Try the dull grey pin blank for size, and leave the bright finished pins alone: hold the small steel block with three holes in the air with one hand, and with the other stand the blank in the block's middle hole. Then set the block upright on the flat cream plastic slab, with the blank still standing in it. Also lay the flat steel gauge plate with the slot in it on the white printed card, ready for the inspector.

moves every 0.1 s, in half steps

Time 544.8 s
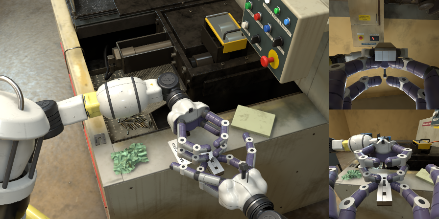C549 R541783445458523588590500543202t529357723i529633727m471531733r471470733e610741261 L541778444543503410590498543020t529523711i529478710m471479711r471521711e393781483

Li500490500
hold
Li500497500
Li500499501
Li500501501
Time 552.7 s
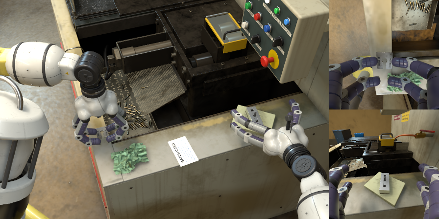C549 R596793499476528593597500525202t529383734i529617735m471617734r471383734e607755306 L443812487503599490596499526035t529531711i529471712m471478708r471523708e321734503

R524468432502466501500e497564464 L578482486e582486503
R525472436504464501500e492566483 L596494482i500507497e599490500
R524480442503466503500e492548500 L607498479500500500500
R517484461503474503500e492530508 L611500480
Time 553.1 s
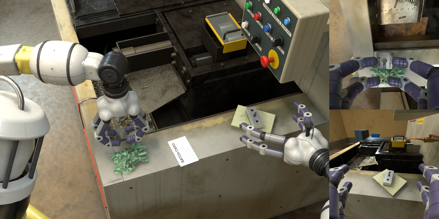C549 R600788486455527585588500547202t529383734i529617735m471617734r471383734e607765300 L463811484502599489596501526035t529531711i529471711m471478708r471523708e341732503

R509488475501484502500e493522511 L611500480
R503496488499492502500e496510507 L611500480
L611502480
L611502480
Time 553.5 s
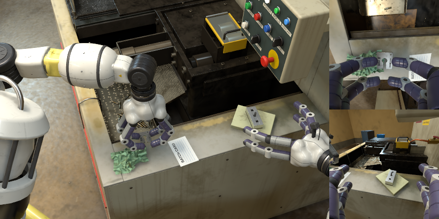C549 R600787483450526583586500551202t529383734i529617735m471617734r471383734e606767302 L487811479501599488597502526035t529531711i529471711m471478708r471523708e365731500

L611502480
L611500480
L607502479
R500500500 L598508483
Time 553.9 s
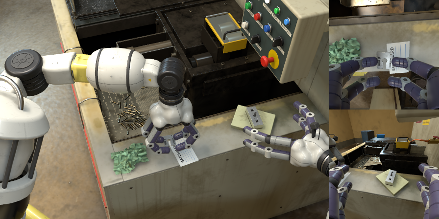C549 R601787483450526583586500551202t529383734i529617735m471617734r471383734e606767302 L509811475500599488597503526035t529531711i529471711m471478708r471523708e389732492

L585516485
L558526491
L536530495
L516526500
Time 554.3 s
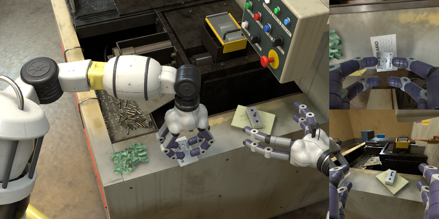C549 R601787484451526583586500551202t529383734i529617735m471617734r471383734e606768302 L521816473501599489597502526035t529531711i529471711m471478708r471523708e402734486

L504518501
L500510500
L499504502
hold
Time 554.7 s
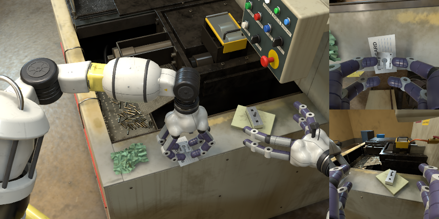C549 R601787483451526583586500551202t529383734i529617735m471617734r471383734e606767302 L521818474503599490596500526035t529531711i529471711m471478708r471523708e401735486

hold
L500502500
L500508500
L498514499
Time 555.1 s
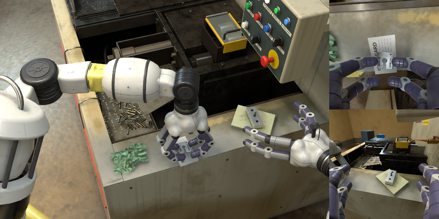C549 R601787484451526583586500551202t529383734i529617735m471617734r471383734e606767302 L521819474503599490596500526035t529531711i529471711m471478708r471523708e401736486

L498516499
L500516500
L500514500
L500510500
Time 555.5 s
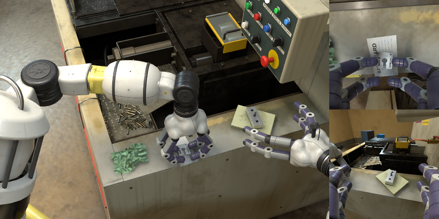C549 R601787484451526583586500551202t529383734i529617735m471617734r471383734e606767302 L521822474503599490596500526035t529531711i529471711m471478708r471523708e401738486

L500506500
hold
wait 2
Lt500498499i500505497
Lt500499500i500502499
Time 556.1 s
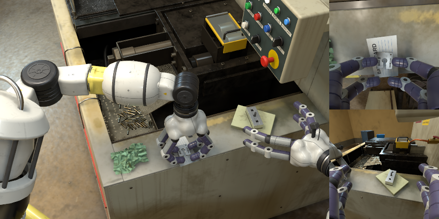C549 R601787484451526583586500551202t529383734i529617735m471617734r471383734e606767302 L521823474503599490596500526035t529532711i529471711m471478708r471523708e400738487

Lt500501500i500499500m500499500r500501500
Lt500503499i500496500m500496500r500504500
Lt500506500i500494500m500494500r500506500
Li500492500m500488501r500512501
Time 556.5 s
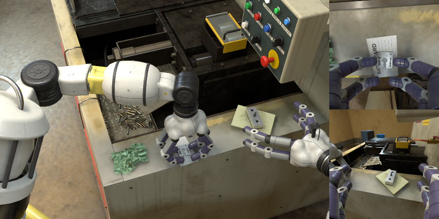C549 R601787484451526583586500551202t529383734i529617735m471617734r471383734e606767302 L521823474503599490596500526042t529535711i529468711m471474708r471526708e400738487

Li500495500m500490502
Lr500507502
Lt500499499m500497501r500503501
L500496500
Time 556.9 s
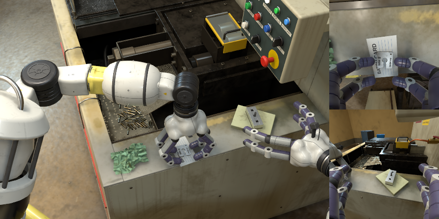C549 R601787484451526583586500551202t529383734i529617735m471617734r471383734e606768302 L521823474503599490596500526049t529538711i529463711m471465710r471536710e401738487

L500490500t500499500i500500499
L498476499
L494462498
L479448492
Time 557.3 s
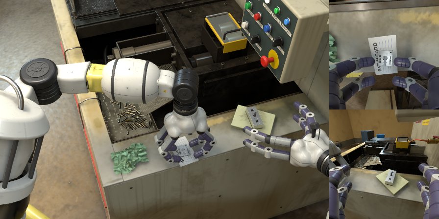C549 R601787484451526583586500551202t529383734i529617735m471617734r471383734e606768302 L520818473503599490596500526048t529537711i529463710m471464710r471536710e400736487

L461442483
L439440473
L422442467
L410446464
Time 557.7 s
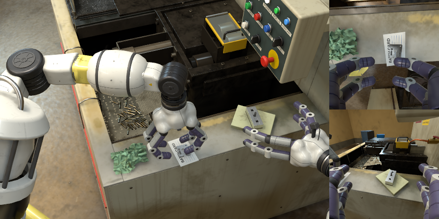C549 R601787483451526583586500551202t529383734i529617735m471617734r471383734e606768302 L509806468504600492596498527048t529537711i529463710m471464710r471536710e389729492

L408446463e431466525
L412450464
L424456467
L444472477
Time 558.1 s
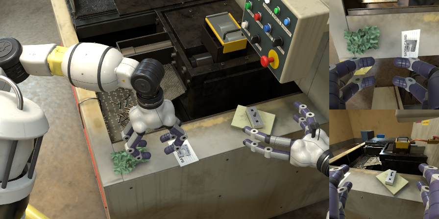C549 R600787483451526583586500551202t529383734i529617735m471617734r471383734e606767301 L491795461506600492596497527048t529537711i529463710m471464710r471536710e373723497

L464482486
L483492493
hold
hold
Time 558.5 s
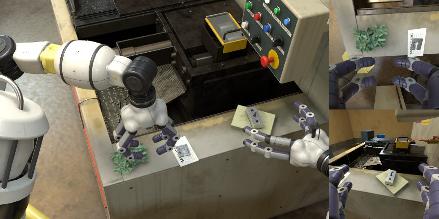C549 R600787483451526583586500551202t529383734i529617735m471617734r471383734e606767302 L486793459504599491596499526048t529537711i529463710m471464710r471536710e370722498

hold
hold
hold
L500500500
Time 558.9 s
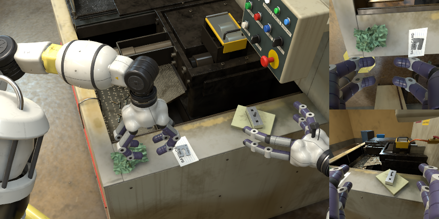C549 R600787484451526583586500551202t529383734i529617735m471617734r471383734e606767302 L486793459503599490596500526048t529537711i529463710m471464710r471536710e371722498

hold
hold
hold
hold
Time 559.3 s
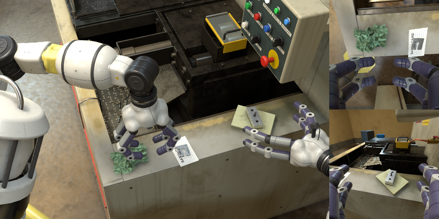C549 R601787484451526583586500551202t529383734i529617735m471617734r471383734e606767302 L486793459503599490596500526048t529537711i529463710m471464710r471536710e371722498

hold
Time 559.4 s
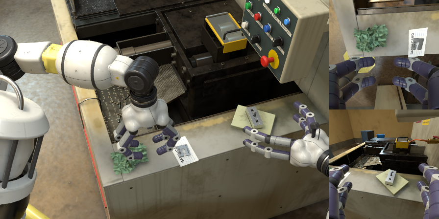C549 R601787484451526583586500551202t529383734i529617735m471617734r471383734e606767302 L486793459503599490596500526048t529537711i529463710m471464710r471536710e371722498

hold
hold
hold
hold
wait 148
done
